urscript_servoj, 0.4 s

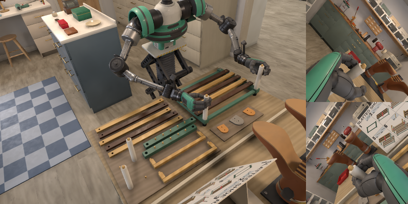R joints 38 53 -50 92 102 12 45, 642 -191 171, 52 85 -4, 85 -52 1, 0, tips 20 47 118, 22 58 121, 7 55 119, -10 42 65, -22 39 60. L joints 40 50 -56 97 131 29 15, 644 173 171, 67 -74 -4, -74 -67 -1, 42, tips 16 -19 125, 24 -76 125, 6 -76 125, -10 -40 66, -21 -39 60. Torso joints 246. Base. Camera 1184 -773 839, -68 35 -65, 53 84 -11
servoj([0.6546, 0.9216, -0.8646, 1.6051, 1.7751, 0.2022, 0.7847]) # right
rq_move(255) # right
set_thumb([0.020, 0.047, 0.118]) # right
set_index([0.022, 0.058, 0.121]) # right
set_middle([0.007, 0.055, 0.119]) # right
set_ring([-0.010, 0.042, 0.065]) # right
set_little([-0.022, 0.039, 0.060]) # right
servoj([0.7052, 0.8806, -0.9842, 1.6954, 2.2885, 0.5118, 0.2700]) # left
rq_move(143) # left
set_thumb([0.016, -0.019, 0.125]) # left
set_index([0.024, -0.076, 0.125]) # left
set_middle([0.006, -0.076, 0.125]) # left
set_ring([-0.010, -0.040, 0.066]) # left
set_little([-0.021, -0.039, 0.060]) # left
set_torso([0.246])
set_base([0.000, 0.000, 0.0000])

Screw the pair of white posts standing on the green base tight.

servoj([0.6477, 0.9231, -0.8588, 1.6126, 1.7721, 0.2091, 0.8010]) # right
rq_move(253) # right
set_thumb([0.020, 0.044, 0.118]) # right
set_index([0.023, 0.061, 0.121]) # right
set_middle([0.007, 0.059, 0.119]) # right
set_ring([-0.010, 0.042, 0.066]) # right
set_little([-0.021, 0.039, 0.060]) # right
servoj([0.7029, 0.8835, -0.9826, 1.6983, 2.2867, 0.5118, 0.2725]) # left
rq_move(142) # left
set_thumb([0.015, -0.019, 0.125]) # left
set_ring([-0.010, -0.041, 0.066]) # left
set_little([-0.021, -0.039, 0.059]) # left
set_base([0.000, 0.000, 0.0002])
